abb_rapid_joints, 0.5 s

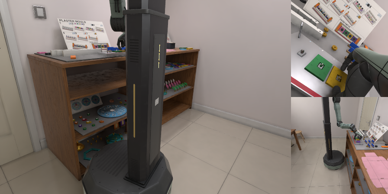R joints 74 11 91 30 -81 -54, 328 -463 917, 0 0 -100, 94 -33 0, 32, tips 21 22 132, 21 91 133, 8 54 76, -14 52 68. Torso joints 785. Base. Camera -483 756 1045, 41 -84 -35, -89 -45 2
MoveAbsJ [74.2,11.3,91.3,30.2,-80.6,-54.1], vmax, fine, tool0;
g_MoveTo 31.5;
Set_thumb [21.3,21.5,132.0];
Set_index [21.4,90.6,133.4];
Set_middle [8.0,53.7,76.4];
Set_ring [-13.5,51.8,67.8];
Set_torso [784.7];
Set_base [0.0,0.0,0.0];

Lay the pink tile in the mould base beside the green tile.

MoveAbsJ [73.7,11.7,94.9,29.7,-83.7,-51.7], vmax, fine, tool0;
g_MoveTo 39.0;
Set_thumb [19.0,15.6,142.0];
Set_index [19.3,96.4,142.4];
Set_middle [8.0,51.7,85.6];
Set_ring [-13.5,50.5,74.0];
